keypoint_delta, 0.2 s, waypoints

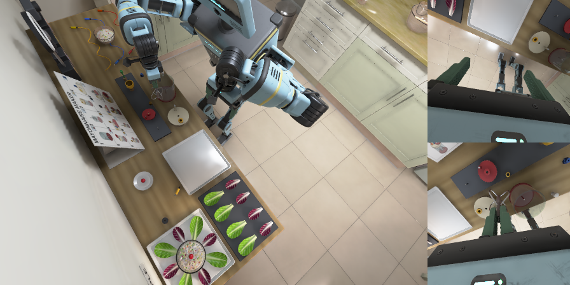R -189 754 588, -1 100 -1, -37 1 93, 7. L 90 636 418, 0 100 0, -71 0 70, 110. Base. Camera 1819, 9 92 38, 99 -10 0

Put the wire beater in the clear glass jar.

R506492549497499509507499497 L500500500
